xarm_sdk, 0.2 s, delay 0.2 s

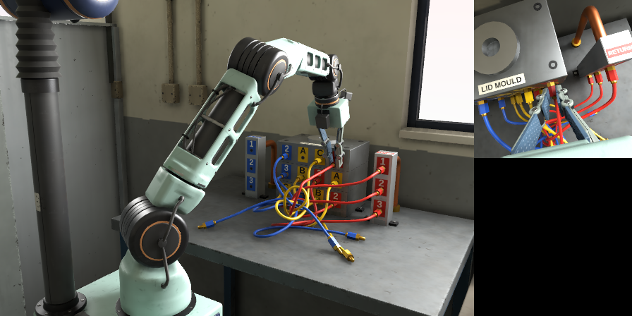R 677 -79 178, 36 -1 -93, -1 -100 0, 14. Base. Camera -516 -555 474, 81 55 -23, 56 -83 0
arm.set_servo_cartesian([677.4, -78.6, 178.1, 179.7, -20.9, -0.4])
arm.set_gripper_position(89)
base.move(0.0, 0.0, 0.0)

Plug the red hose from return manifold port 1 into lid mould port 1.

arm.set_servo_cartesian([676.5, -78.4, 179.2, 180.1, -21.6, -0.5])
arm.set_gripper_position(183)
base.move(-0.4, 0.0, 0.0)
